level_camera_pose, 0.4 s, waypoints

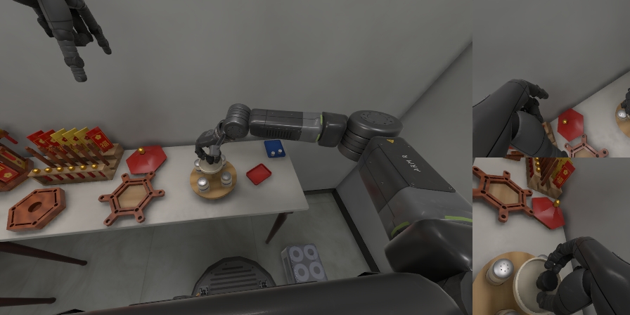R -96 485 392, 0 100 0, -91 0 42, 36, tips 15 21 124, 24 72 125, 6 72 125, -10 41 62, -22 40 57. L -265 130 341, 0 100 0, 10 0 -99, 72, tips 15 12 123, 15 -105 124, 6 -43 74, -10 -40 66, -21 -39 60. Base. Head -6 50. Camera 654, 0 78 63, 100 0 0
R476621348500600500409500542036t500500500i500500500m500500500r500500500l500500500 L434532335500600500510500401072t500500500i500500500m500500500r500500500l500500500 B500500500 E500500

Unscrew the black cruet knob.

R476621348500600500460500592037r500500503l500500502 Li500500501l501500500 E500499
